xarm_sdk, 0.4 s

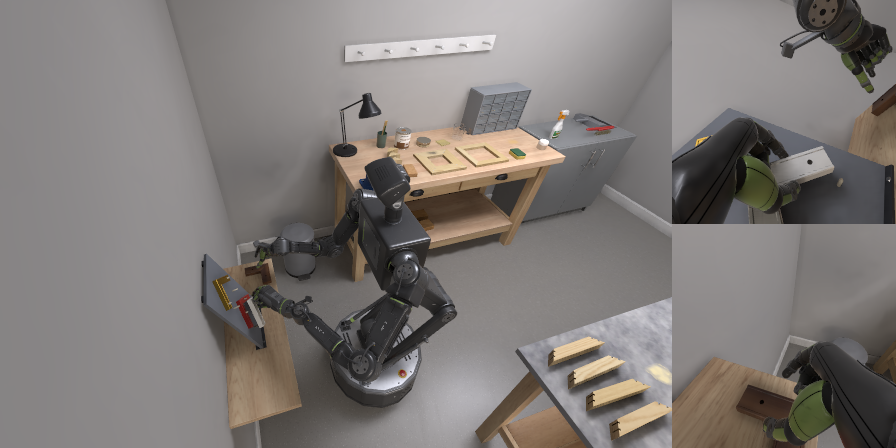R 542 -293 74, 53 0 -85, 0 -100 0, 36, tips 15 11 124, 15 82 126, 7 44 75, -10 40 66, -21 39 59. L 564 -11 148, 69 -35 -63, -26 69 -67, 16, tips 15 -26 124, 16 -69 125, 7 -45 63, -10 -43 56, -22 -42 51. Base. Camera 484 805 1227, -22 -72 -66, -96 29 0
right.set_servo_cartesian([542.4, -292.7, 74.3, -179.7, -32.1, 0.0])
right.set_gripper_position(322)
right.move_thumb(15.0, 11.2, 124.5)
right.move_index(15.4, 81.6, 125.6)
right.move_middle(6.6, 43.7, 74.5)
right.move_ring(-10.0, 40.1, 66.1)
right.move_little(-20.9, 39.4, 59.3)
left.set_servo_cartesian([564.5, -11.2, 147.9, -133.0, 22.8, -136.9])
left.set_gripper_position(140)
left.move_thumb(14.8, -26.1, 124.3)
left.move_index(16.0, -69.2, 125.2)
left.move_middle(6.6, -44.6, 62.6)
left.move_ring(-9.9, -42.9, 56.0)
left.move_little(-21.9, -41.7, 50.7)
base.move(0.0, 0.0, 0.0)

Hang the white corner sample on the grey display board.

right.set_servo_cartesian([547.1, -293.2, 62.6, -179.9, -32.1, 0.1])
right.set_gripper_position(319)
right.move_thumb(15.2, 11.7, 124.4)
right.move_index(15.4, 81.8, 125.6)
right.move_middle(6.5, 43.9, 73.7)
right.move_ring(-10.0, 40.0, 66.1)
right.move_little(-21.4, 39.6, 58.8)
left.set_servo_cartesian([562.4, -13.4, 138.9, -133.0, 22.9, -137.0])
left.set_gripper_position(9)
left.move_thumb(16.0, -47.3, 118.2)
left.move_index(18.0, -48.7, 119.0)
left.move_middle(6.6, -44.4, 62.9)
left.move_ring(-10.1, -42.4, 55.8)
left.move_little(-21.5, -41.7, 50.7)
